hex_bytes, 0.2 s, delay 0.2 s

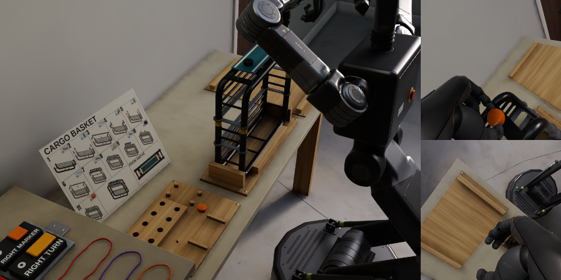R 349 789 1874, -70 61 37, 54 79 -29, 41, tips 15 19 124, 24 75 125, 6 75 125, -10 40 66, -21 39 60. L 233 774 1661, 0 100 0, 67 0 -74, 15, tips 15 -26 124, 15 -66 125, 7 -45 63, -10 -43 56, -22 -42 51. Base. Camera 1180, 0 60 80, 100 0 0

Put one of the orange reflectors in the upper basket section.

8008008008008008008F58008008008008008008008008008008008008008008007FF8008147DF7F97F7FFF800800800800800800800800800800800800800800800800800800
